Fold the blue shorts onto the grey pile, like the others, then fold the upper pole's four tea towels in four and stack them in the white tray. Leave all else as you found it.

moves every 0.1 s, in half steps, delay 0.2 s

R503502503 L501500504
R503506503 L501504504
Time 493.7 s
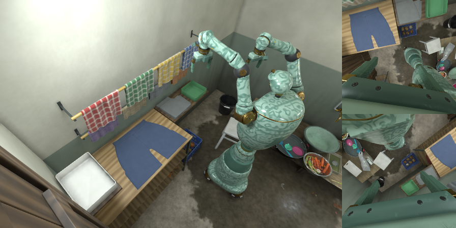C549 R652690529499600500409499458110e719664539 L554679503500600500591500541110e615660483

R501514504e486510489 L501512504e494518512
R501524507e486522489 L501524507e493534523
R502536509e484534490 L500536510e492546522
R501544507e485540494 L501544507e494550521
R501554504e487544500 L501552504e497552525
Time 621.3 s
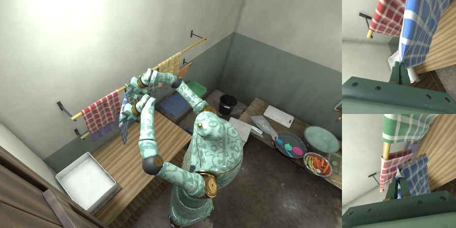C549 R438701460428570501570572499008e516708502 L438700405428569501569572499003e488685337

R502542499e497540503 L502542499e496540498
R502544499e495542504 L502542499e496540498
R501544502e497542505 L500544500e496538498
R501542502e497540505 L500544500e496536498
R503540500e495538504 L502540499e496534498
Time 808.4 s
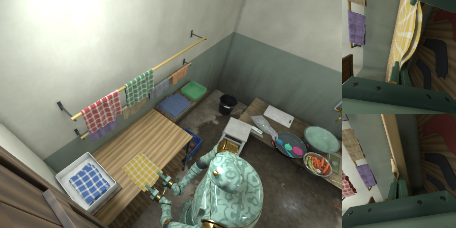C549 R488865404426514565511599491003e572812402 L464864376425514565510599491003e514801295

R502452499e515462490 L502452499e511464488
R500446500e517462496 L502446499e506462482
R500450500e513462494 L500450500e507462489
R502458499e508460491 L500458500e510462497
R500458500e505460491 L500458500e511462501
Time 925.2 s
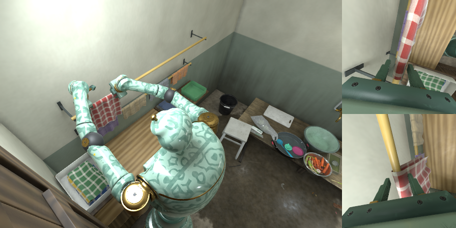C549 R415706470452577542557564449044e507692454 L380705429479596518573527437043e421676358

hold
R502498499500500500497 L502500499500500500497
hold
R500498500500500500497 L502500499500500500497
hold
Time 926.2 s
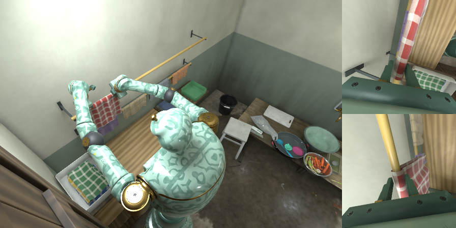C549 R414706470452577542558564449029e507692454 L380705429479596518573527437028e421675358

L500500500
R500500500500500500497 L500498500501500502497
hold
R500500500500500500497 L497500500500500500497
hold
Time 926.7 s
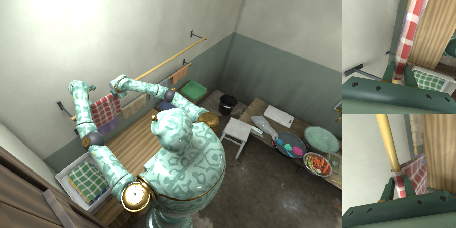C549 R415706470452577542558564449024e507692454 L380705429479596518573528437024e421676357

R498500501500500500497
hold
hold
hold
hold
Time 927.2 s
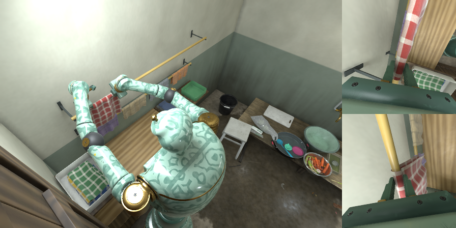C549 R415706470452577542558564449023e507692454 L380705429480596518573527437024e421676358

hold
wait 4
R500498500 L498496501
R502496499 L500494500
R503494497 L502492499
R505494496 L500490497501500502497
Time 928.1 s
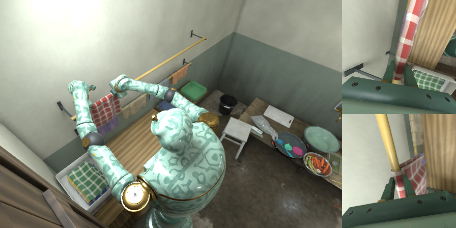C549 R415705470452577542558564449023e507692454 L380704429480596518573527437023e421676358

R505492496 L500490497
R505492496 L502490499501500502497
R505492496 L502490499
R505492496 L502488499
R503492495 L502488499
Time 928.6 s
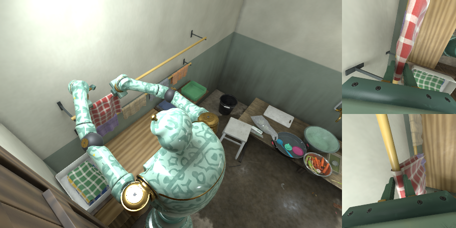C549 R416704469452577542558564449022e507691455 L380703428479596518573527437022e420676357

R503494495500500500497 L502490499
R503496497 L502492499500500500497
R502498499500500500497 L500496500500500500497
R502498499 L501496502500500500497
R502498499500500500497 L500496500
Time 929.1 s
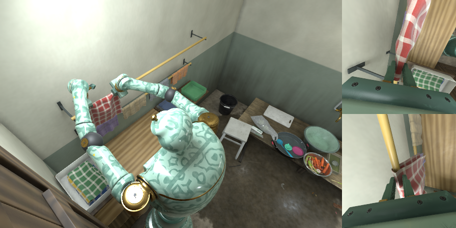C549 R416703468452577542558564449016e508691455 L381701428479596518573527437017e420675357

R502498499 L500498500500500500497
R502498499500500500497 L500496500
R502498499 L500496500500500500497
R502498499500500500497 L502496499
R503496497 L502496499501500502497
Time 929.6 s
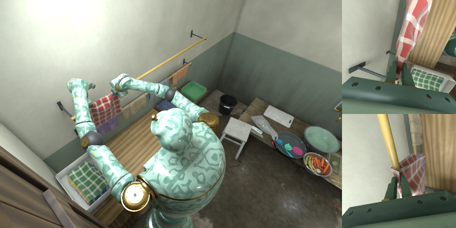C549 R417702468452577542558564449009e508690455 L381700428480596518573527437013e421674357

R503498497500500500497 L502496499
R502498499 L502496499500500500500
R502498499 L502496499
R502496499 L500494500
R502496499 L502492499
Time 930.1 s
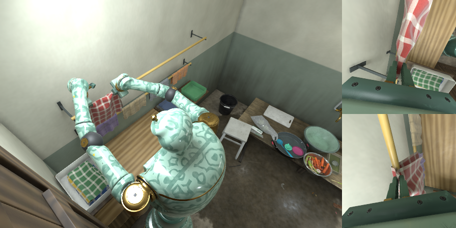C549 R417702467452577542558564449005e508690455 L381700428479596518573528437013e420674357

R503494497 L502492499
R504494499 L502492499
R502496499 L502494499
hold
R502498499500500500497
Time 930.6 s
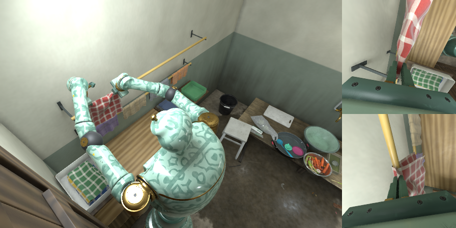C549 R418700467452577542558564449003e508690455 L381698428479596518573528437013e420673357

L502498499
hold
R502500499500500500507
hold
hold
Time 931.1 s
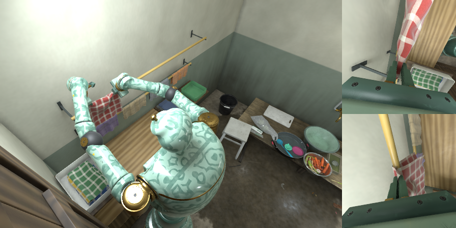C549 R418700467452577542558564449002e508690455 L381698428479596518573528437013e420673357

R502498499
R502498499500500500490 L502498499500500500493
L502498499500500500493
L502500499500500500494
L502500499500500500494
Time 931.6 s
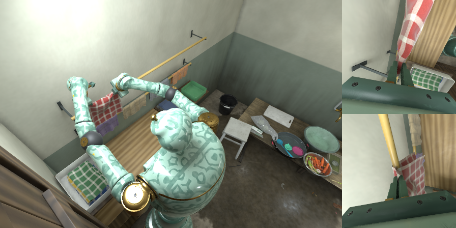C549 R418700467452577542558564449002e508690455 L381698428479596518573528437011e421673357

L502498499500500500495
L502498499500500500495
L502498499500500500495
hold
hold
hold
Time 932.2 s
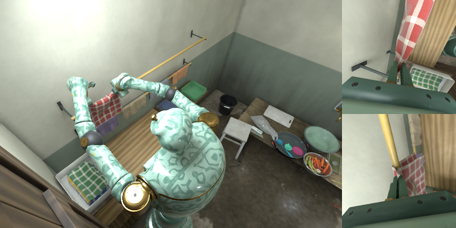C549 R418700467452577542558564449002e508689455 L381698428479596518573527437009e420673357

hold
hold
hold
hold
hold
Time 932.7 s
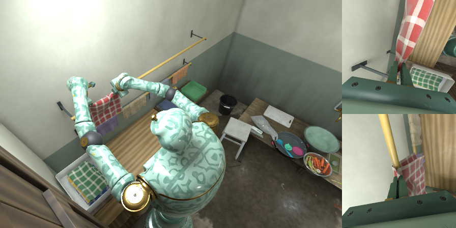C549 R418700467452577542558564449002e508690455 L381698428479596518573527437009e420673357

R503486497 L503488497503500503500
R506472498 L506476495507500505500
R509458495500500497500 L511462491510500510500
R511450494 L514454489510500512500
R513446494499500498500 L517452489510500512500
R515446496497498497500 L515450490511500514500
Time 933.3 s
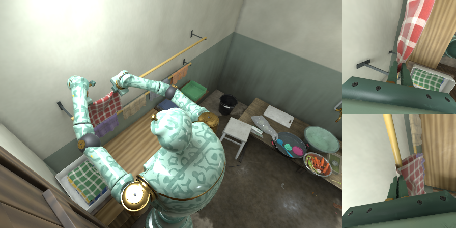C549 R419692466453577542558563449002e508684455 L383690426472593524570537439009e416675352

R516444497 L516450492510500512500
R516444495 L516448492509500511500
R516446495501500502500 L516448492509500508500
R516446495 L517446489508500506500
R516444495501500502500 L517446489506500508500
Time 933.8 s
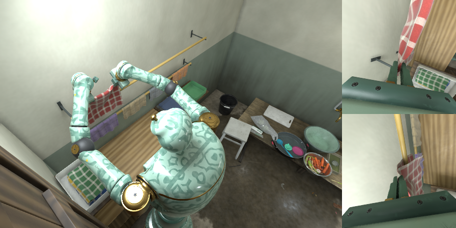C549 R423679465453578540560562449002e508675455 L387678424463587532566549443009e413672348

R518444493 L518446490506500508500
R521448494501500502500 L518450490506500508500
R522450492503502503500 L520452489506500508500
R524454491503500503500 L523454487506500508500
R527456489504500502500 L526456484508500509500
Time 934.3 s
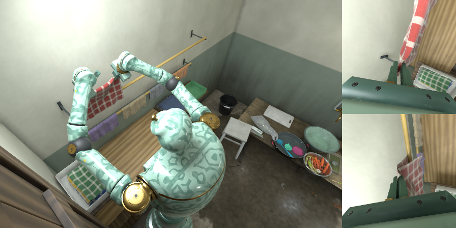C549 R428665464452577541558564450002e510666455 L392664422457582538562557447009e413665345

R530458486505500503500 L530458483508500509500
R535462482505500506500 L533460481506500508500
R539464481505500506500e526484510 L535462479506500508500
R540466480504500505500e525482508 L538466480508500509500
R535474482503500503500 L530472480506500508500
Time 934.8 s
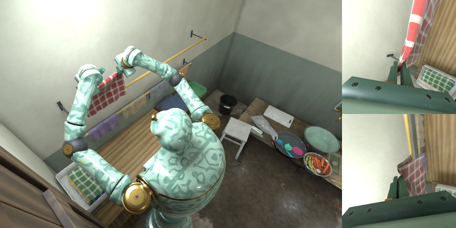C549 R435654460448573545555568453002e516660457 L399653417450575543557566451009e412659341

R524484485 L521482485
R512494493501500502500 L509492492501500502500
L502498499
hold
hold
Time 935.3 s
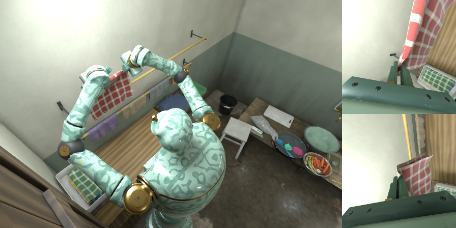C549 R442649457446570546553571454002e520657458 L405648414446571546553571454009e411655338

R502498499
hold
hold
hold
hold
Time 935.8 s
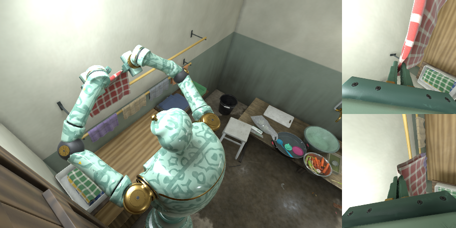C549 R442649457446570546553571454002e520657458 L405648414446571546553571454009e411655338

hold
hold
hold
B499498502
B497494508
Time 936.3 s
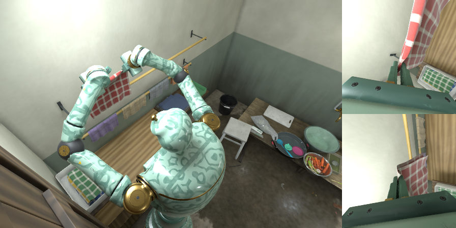C549 R442649457446570546554571454002e520657458 L405648414446571546553571454009e411655338

B495488516
B493482524
B490477532
B488472538
B487467543
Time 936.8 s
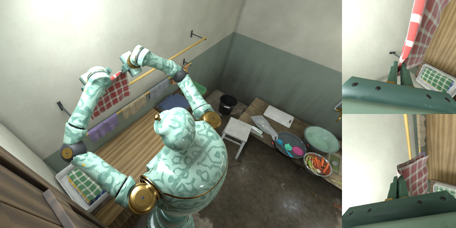C549 R441649455443571542557571458002e519657461 L408648409443571542557571458009e419655334

B486464547
B485461552
B484459554
B484458556
B484458556
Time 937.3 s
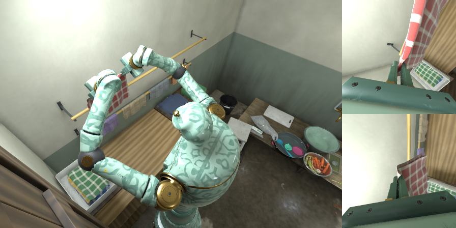C549 R441649450437570533563571468002e516657470 L415648400437571533563571467009e441655327

B484459554
B485461552
B486463550
B486466545
B488470539
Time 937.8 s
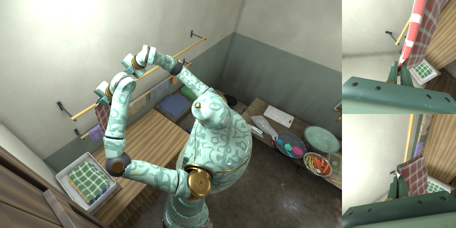C549 R441649444432570519568571481002e510657479 L426648390432571519568571481009e466655324

B490475533
B492481526
B494486519
B496492511
hold
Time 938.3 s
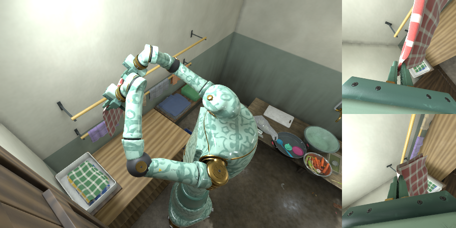C549 R442649441430570510570571490002e507657483 L434648385430571510570571490009e480655324

hold
hold
hold
hold
hold
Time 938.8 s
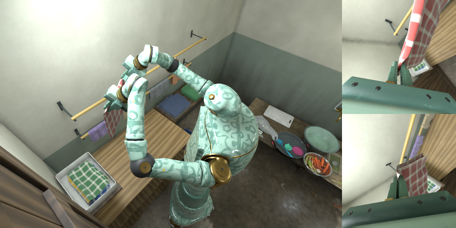C549 R442649440430570510570571491002e507657483 L435648384430571510570571490009e481655324

hold
hold
hold
R502502499 L502502499
R501508502e508498506 L501508502e505496491
